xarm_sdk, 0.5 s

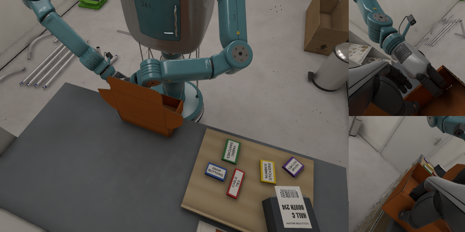R 416 -27 804, 1 9 -100, 4 99 9, 3, tips 15 39 123, 20 57 124, 4 57 124. L 474 -3 865, 7 -11 -99, -4 99 -11, 30, tips 15 -25 124, 21 -69 125, 4 -69 125. Base. Camera 855 351 1499, -49 -20 -85, -34 94 -3
right.set_servo_cartesian([416.4, -26.7, 803.9, 174.7, 0.4, 177.7])
right.set_gripper_position(26)
right.move_thumb(14.8, 38.9, 123.1)
right.move_index(20.0, 56.6, 124.5)
right.move_middle(3.6, 57.1, 123.6)
left.set_servo_cartesian([474.2, -3.3, 865.1, -173.7, 4.0, -177.2])
left.set_gripper_position(262)
left.move_thumb(15.1, -24.5, 124.4)
left.move_index(21.0, -68.9, 125.3)
left.move_middle(4.2, -69.3, 125.0)
base.move(0.0, 0.0, 0.0)

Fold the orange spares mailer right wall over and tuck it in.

right.set_servo_cartesian([416.3, -27.3, 804.0, 174.7, 0.4, 177.6])
right.set_gripper_position(5)
right.move_thumb(19.8, 72.3, 105.0)
right.move_index(19.7, 32.3, 112.0)
right.move_middle(4.7, 44.3, 116.8)
left.set_servo_cartesian([475.3, -3.8, 848.7, -173.7, 4.1, -177.2])
left.set_gripper_position(265)
left.move_thumb(15.3, -24.6, 124.5)
left.move_index(21.0, -69.7, 125.6)
left.move_middle(4.2, -69.8, 124.9)
